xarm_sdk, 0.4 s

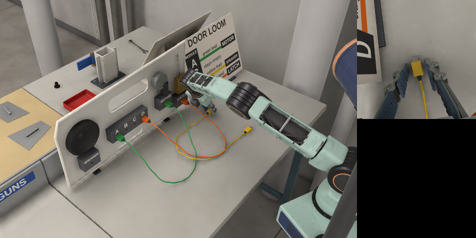R 725 50 25, 22 -48 -85, -90 -43 0, 36. Base. Camera -403 759 1113, 68 -33 -65, -44 -90 0
arm.set_servo_cartesian([724.7, 50.4, 25.0, 179.7, -31.6, -64.7])
arm.set_gripper_position(222)
base.move(0.0, 0.0, 0.0)

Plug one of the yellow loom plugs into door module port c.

arm.set_servo_cartesian([724.8, 50.4, 24.8, 179.5, -31.5, -64.6])
arm.set_gripper_position(1)
